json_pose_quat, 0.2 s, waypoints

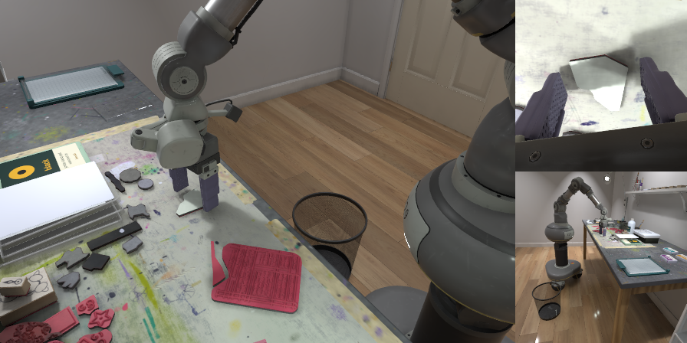R 547 84 781, 0 0 -100, -86 51 0, 72. Camera 319 594 1215, 18 -79 -58, -98 -21 -1
{"arm": {"position": [0.547, 0.084, 0.781], "rotation": [0.001, 0.496, -0.869, 0.000], "gripper": 0.072}}

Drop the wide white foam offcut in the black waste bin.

{"arm": {"position": [0.548, 0.084, 0.771], "rotation": [-0.001, 0.496, -0.869, 0.000]}}
